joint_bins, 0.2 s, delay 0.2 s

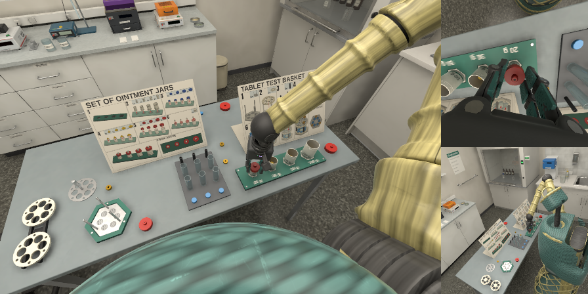R joints 137 44 13 141 -106 -43 -69, 471 -292 967, 9 -5 -100, 45 89 0, 36. Torso joints 760. Base. Head -20 51. Camera 121 -26 1602, 59 -21 -78, -34 -94 0

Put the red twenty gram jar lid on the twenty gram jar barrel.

125 128 129 127 126 128 129 0 128 128 128 128 128 128
